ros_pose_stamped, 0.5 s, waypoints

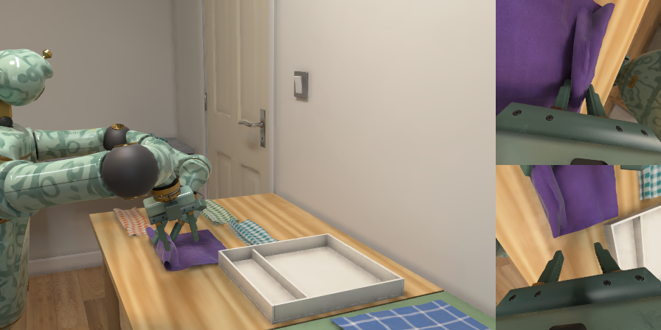R 504 -171 88, 25 10 -96, 96 -11 24, 59. L 497 -11 29, -50 -9 -86, -86 0 50, 28. Base. Camera 189 -1307 521, 39 90 -21, 92 -40 -1
right_pose: {position: {x: 0.5038, y: -0.1710, z: 0.0880}, orientation: {x: 0.734, y: 0.665, z: 0.129, w: 0.049}}
right_gripper: {position: 0.0590}
left_pose: {position: {x: 0.4974, y: -0.0106, z: 0.0286}, orientation: {x: 0.692, y: -0.672, z: -0.152, w: 0.216}}
left_gripper: {position: 0.0276}
base: {forward: 0.0000, left: 0.0000, turn_left: 0.000}

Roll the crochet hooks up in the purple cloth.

right_pose: {position: {x: 0.4962, y: -0.1510, z: 0.0831}, orientation: {x: 0.692, y: 0.692, z: 0.179, w: 0.097}}
left_pose: {position: {x: 0.5070, y: -0.0111, z: 0.0313}, orientation: {x: 0.667, y: -0.639, z: -0.237, w: 0.299}}
left_gripper: {position: 0.0236}
